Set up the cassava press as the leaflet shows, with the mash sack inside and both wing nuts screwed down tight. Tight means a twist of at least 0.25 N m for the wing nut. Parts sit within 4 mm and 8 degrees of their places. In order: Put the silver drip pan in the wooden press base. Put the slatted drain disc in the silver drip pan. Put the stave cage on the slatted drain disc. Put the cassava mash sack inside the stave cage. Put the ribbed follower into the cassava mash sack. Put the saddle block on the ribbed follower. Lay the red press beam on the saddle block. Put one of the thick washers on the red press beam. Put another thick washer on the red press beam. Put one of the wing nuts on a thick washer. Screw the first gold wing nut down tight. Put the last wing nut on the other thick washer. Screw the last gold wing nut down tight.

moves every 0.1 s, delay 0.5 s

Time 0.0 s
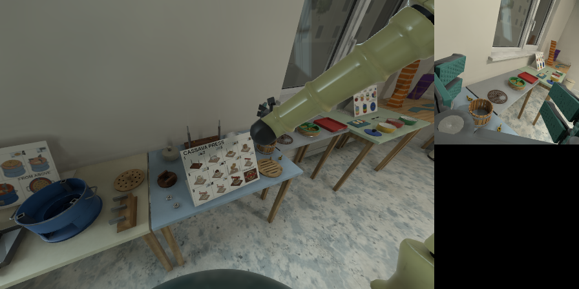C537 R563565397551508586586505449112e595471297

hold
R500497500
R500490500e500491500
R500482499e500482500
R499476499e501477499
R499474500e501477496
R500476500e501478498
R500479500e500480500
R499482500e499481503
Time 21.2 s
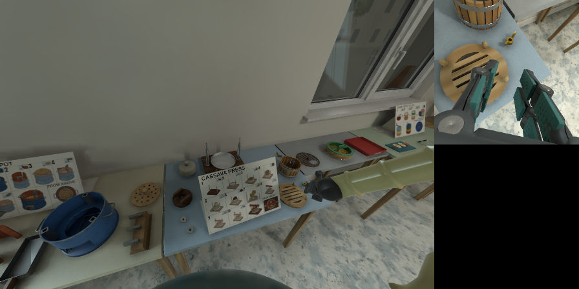C537 R620662365528580554587502451036e653515290

R500501501
R505510508e501509508
R509520515
R511525519
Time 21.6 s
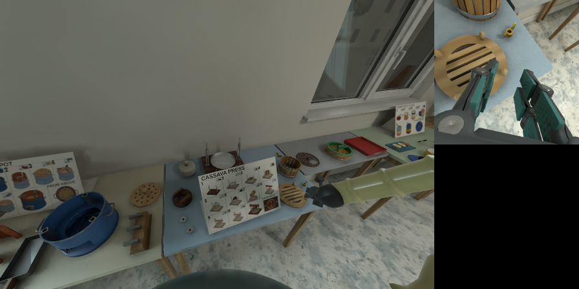C537 R620666362528579554587502452036e656520289

R511524518
R509520514
R506517511
R504512508500499499500
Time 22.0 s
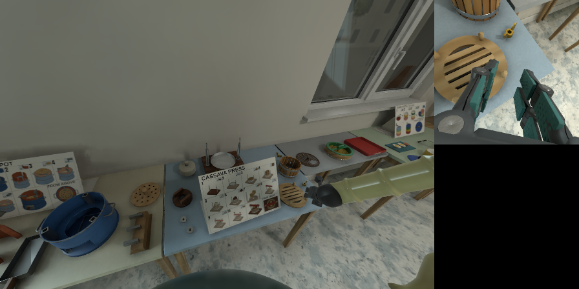C537 R622669365528579554587502451036e657522291

R503508506
R501504503500500500500
R500501501
hold
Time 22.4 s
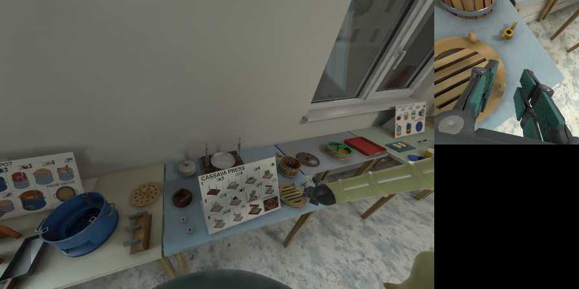C537 R626679372528580554587502451036e660533295

hold
R500499500500500500464
hold
hold
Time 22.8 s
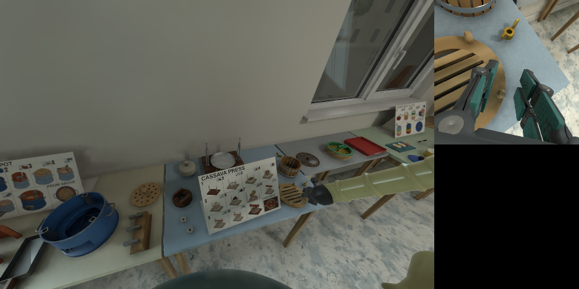C537 R627682374528580554588501452036e661537297

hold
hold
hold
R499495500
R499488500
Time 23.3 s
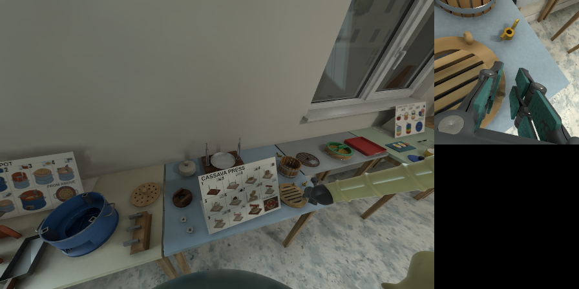C537 R627682374528580554588502452012e661537297

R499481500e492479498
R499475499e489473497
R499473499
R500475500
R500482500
